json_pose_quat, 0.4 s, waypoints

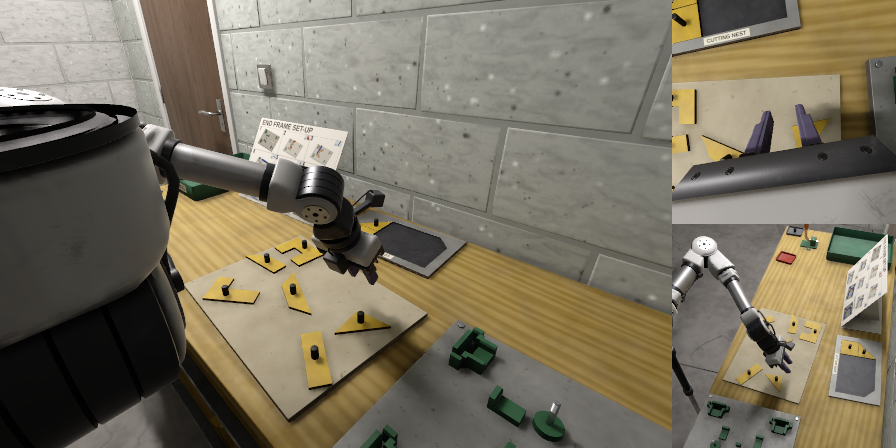R 656 150 88, 48 5 -88, 11 -99 0, 32. Base. Camera 251 -205 472, 61 64 -46, 71 -70 -3
{"arm": {"position": [0.656, 0.150, 0.088], "rotation": [0.014, -0.967, -0.053, -0.249], "gripper": 0.032}, "base": [0.000, 0.000, 0.000]}

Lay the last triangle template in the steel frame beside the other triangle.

{"arm": {"position": [0.616, 0.120, 0.071], "rotation": [0.012, -0.968, -0.053, -0.247]}}
